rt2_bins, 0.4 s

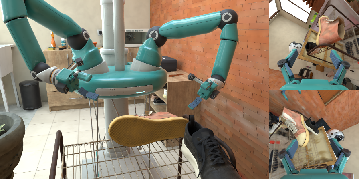R 441 -146 860, 56 81 -19, 56 -20 81, 96. L 423 246 790, 62 -78 -8, -40 -23 -89, 96. Camera 1148 -162 1057, -94 21 -28, 22 98 -1

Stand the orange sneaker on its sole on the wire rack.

0 123 172 86 111 75 143 0 112 108 98 143 87 126 0
